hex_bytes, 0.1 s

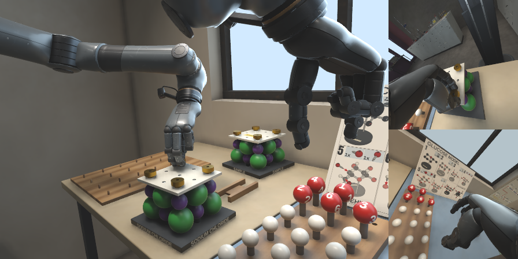R 162 85 332, 0 100 0, 97 0 22, 40, tips 17 8 124, 27 84 125, 6 44 75, -13 40 67. L -50 201 641, 0 100 -1, 26 1 97, 17, tips 17 -31 123, 25 -63 124, 6 -64 124, -13 -42 57. Base. Camera 329, -2 20 98, 100 8 0

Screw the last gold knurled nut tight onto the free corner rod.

80080080080080080096C8008008008008008008008008008008008007FD8058017FA80D939FBB800800800800800800800800800800800800800800800
